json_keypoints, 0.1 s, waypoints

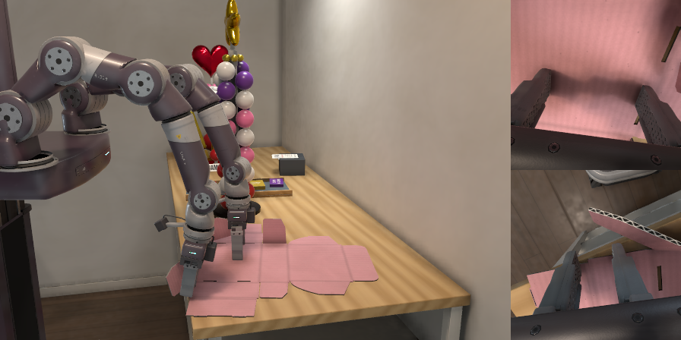R 398 -182 26, -20 2 -98, 2 100 1, 36. L 500 61 15, 0 0 -100, 1 100 0, 94. Base. Camera 584 -1220 572, -3 97 -25, 100 2 -1
{"right": {"points": [422.9, -184.4, 143.5, 397.8, -210.5, 25.7, 398.8, -154.5, 26.4]}, "left": {"points": [499.9, 60.8, 134.9, 500.4, 117.7, 14.9, 499.4, 3.9, 14.9]}, "base": [0.0, 0.0, 0.000]}

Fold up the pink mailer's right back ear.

{"right": {"points": [505.6, -196.2, 144.7, 487.8, -218.2, 24.7, 489.2, -162.3, 27.3]}, "left": {"points": [500.3, 61.0, 129.1, 500.5, 117.2, 8.9, 499.7, 4.0, 9.2]}, "base": [0.1, -0.3, 0.000]}
